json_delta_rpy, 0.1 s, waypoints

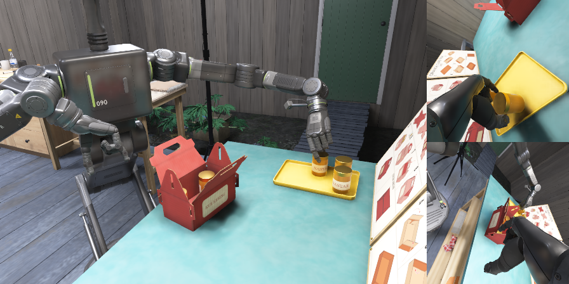R 407 -120 192, 25 5 -97, -20 98 0, 57, tips 15 -2 124, 15 96 126, 7 44 74, -10 41 66, -21 39 60. L 551 521 78, 30 16 -94, -49 87 -1, 39, tips 15 -9 124, 15 -84 125, 6 -43 74, -10 -40 66, -22 -39 60. Base. Camera 1172 -270 554, -78 48 -40, 54 84 -5

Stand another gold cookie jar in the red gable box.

{"right": {"position": {"x": 0.1, "y": 0.0, "z": 0.0}, "rotation": {"roll": 0.0, "pitch": 0.3, "yaw": 0.1}, "grip": 0.60, "thumb": {"thumb_x": 0.8, "thumb_y": -0.9, "thumb_z": -0.1}, "middle": {"middle_x": -0.4, "middle_y": 0.0, "middle_z": -0.5}, "ring": {"ring_x": -0.1, "ring_y": 0.1, "ring_z": -1.2}, "little": {"little_x": -0.1, "little_y": 0.9, "little_z": -1.3}}, "left": {"position": {"x": 0.1, "y": -0.7, "z": 1.0}, "rotation": {"roll": 0.1, "pitch": 0.3, "yaw": 0.1}, "grip": 0.32, "thumb": {"thumb_x": 0.0, "thumb_y": -6.0, "thumb_z": 0.0}, "index": {"index_x": 0.0, "index_y": 5.3, "index_z": 0.0}, "middle": {"middle_x": 0.0, "middle_y": -0.5, "middle_z": -0.7}, "ring": {"ring_x": 0.0, "ring_y": 0.1, "ring_z": 0.3}, "little": {"little_x": 0.2, "little_y": 0.1, "little_z": 0.0}}, "base": {"forward": 0.0, "left": 0.1, "turn_left": 0.0}}
